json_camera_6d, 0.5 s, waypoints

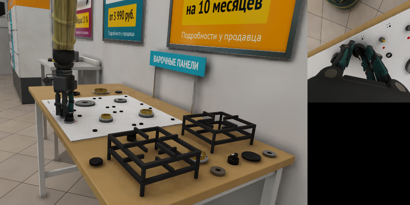R -376 32 1023, -7 97 25, 15 -23 96, 34. Base. Camera 344, 7 -97 -24
{"arm": {"position": [-0.376, 0.032, 1.023], "rotation": [-0.986, -0.104, 0.129, 0.150, -0.235, 0.960], "gripper": 0.034}, "base": [0.000, 0.000, 0.000]}

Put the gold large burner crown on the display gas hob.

{"arm": {"position": [-0.376, 0.031, 1.022], "rotation": [-0.986, -0.103, 0.128, 0.149, -0.232, 0.961], "gripper": 0.042}, "base": [0.000, 0.000, 0.000]}
